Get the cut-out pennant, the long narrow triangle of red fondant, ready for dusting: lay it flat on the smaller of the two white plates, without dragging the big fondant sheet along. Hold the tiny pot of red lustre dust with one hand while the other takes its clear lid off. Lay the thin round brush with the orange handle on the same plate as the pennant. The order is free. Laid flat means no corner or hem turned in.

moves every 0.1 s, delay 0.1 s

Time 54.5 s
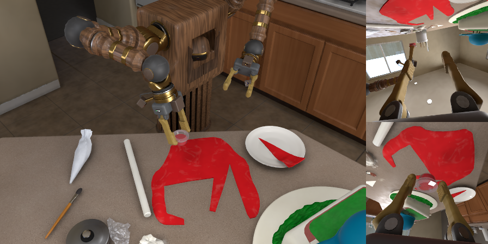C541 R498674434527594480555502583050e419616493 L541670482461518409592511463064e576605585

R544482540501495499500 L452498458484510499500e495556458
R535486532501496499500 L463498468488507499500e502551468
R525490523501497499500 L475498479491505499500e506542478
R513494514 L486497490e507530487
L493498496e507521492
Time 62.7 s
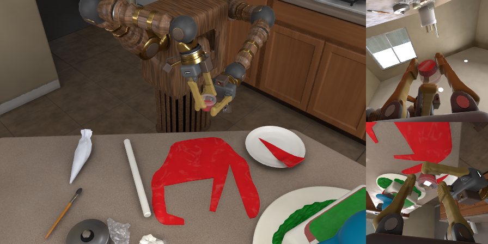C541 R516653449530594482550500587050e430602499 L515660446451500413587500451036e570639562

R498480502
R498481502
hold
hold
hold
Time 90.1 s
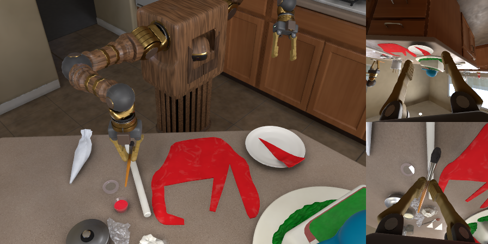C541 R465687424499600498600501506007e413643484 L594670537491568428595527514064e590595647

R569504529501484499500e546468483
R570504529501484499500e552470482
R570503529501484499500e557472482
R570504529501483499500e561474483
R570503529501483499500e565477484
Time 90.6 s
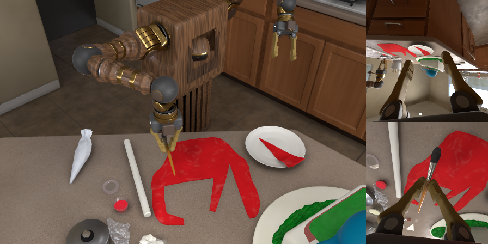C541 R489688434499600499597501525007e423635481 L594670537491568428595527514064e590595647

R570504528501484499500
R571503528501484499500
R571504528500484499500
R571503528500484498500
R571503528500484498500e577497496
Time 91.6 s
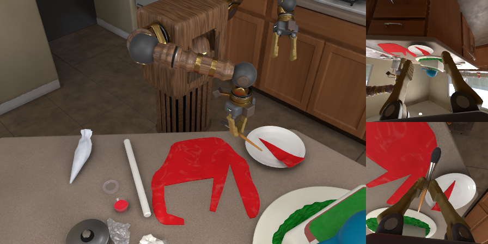C541 R544690454500600499577501564007e467623478 L595670537491568428595527514064e590595647

R568506528500484499500
R562511526500486499500e576530519
R553517523500489499500
R542526519
R532532515
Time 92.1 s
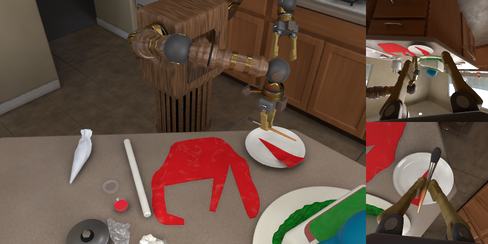C541 R569694464500600500563500578007e492627484 L595670537491568428595527514064e590595647

R522532511
R513528507
R506522504
R501517503
R499511502
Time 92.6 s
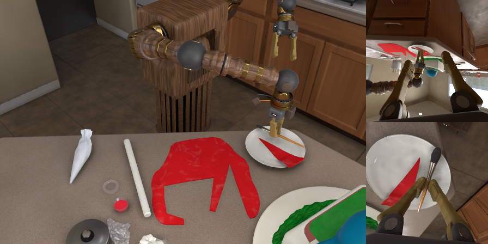C541 R578705467500600500562500579007e502635488 L594670537491568428595527514064e590595647

R497506502500500500515
hold
hold
hold
hold
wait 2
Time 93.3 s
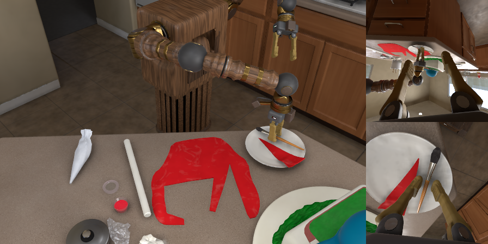C541 R578707467500600500562500579022e503636487 L594670537491568428595527514064e590595647

hold
R497498501
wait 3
R497485501
R497471502499500500505
R494457504
R489451509500500500519e503490507
R481446514e493484503
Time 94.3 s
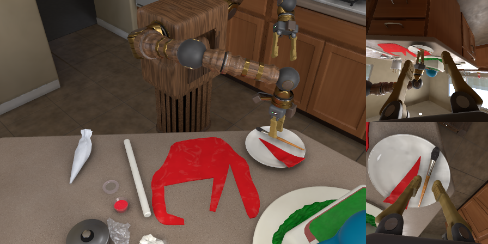C541 R578701467500600500562500579027e502633488 L595670537491568428595527514064e590595647

R473443518500500500517e485479501
R469442521e481475502
R468444522500500500509e481476503
R472453520e487483503
R478464516
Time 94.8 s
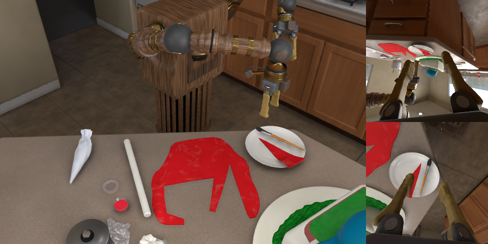C541 R568677474501600499562500579060e488617488 L594670537491568428595527514064e590595647

R485478511
R491488506
hold
hold
hold
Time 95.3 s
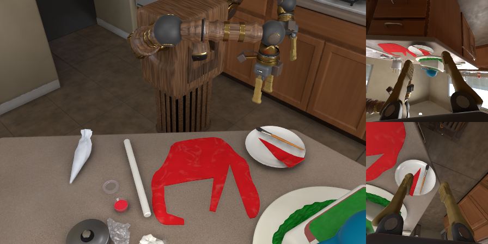C541 R563670477501600500562500579060e485614489 L595670537491568428595527514064e590595647

hold
hold
hold
hold
hold
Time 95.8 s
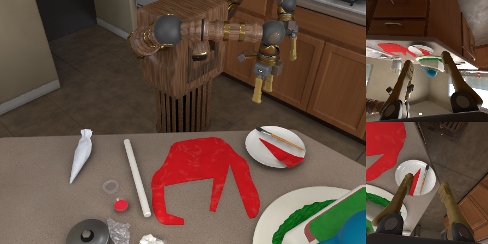C541 R563670477501600500562500579060e485614489 L594670537491568428595527514064e590595647

hold
hold
hold
hold
hold
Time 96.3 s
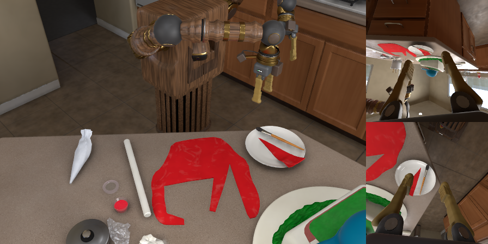C541 R563670477501600500562500579060e485614489 L594670537491568428595527514064e590595647

done
